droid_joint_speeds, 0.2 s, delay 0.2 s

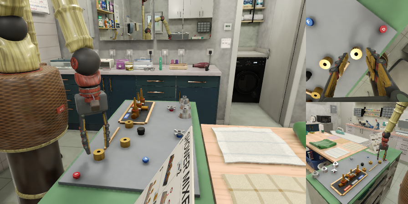R joints 29 31 32 95 1 22 -155, 495 -259 952, 0 0 -100, -82 -58 0, 52. Torso joints 411. Base. Camera 777 -818 1307, -14 93 -33, 99 14 -2

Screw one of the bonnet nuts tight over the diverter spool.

[0.00, 0.01, 0.00, -0.01, 0.00, 0.00, 0.00, 0.61, 0.000, 0.000, 0.000, 0.00]
